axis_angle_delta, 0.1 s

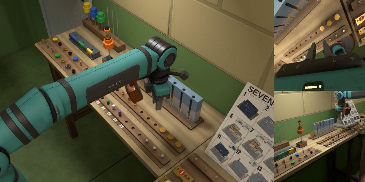R 527 -104 149, 1 0 -100, -62 -78 -1, 24. Camera -64 -468 885, 57 44 -70, 60 -80 -1

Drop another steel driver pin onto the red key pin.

position: -5.0 -0.6 -2.9; rotation: -0.30 0.95 -0.02 0.3
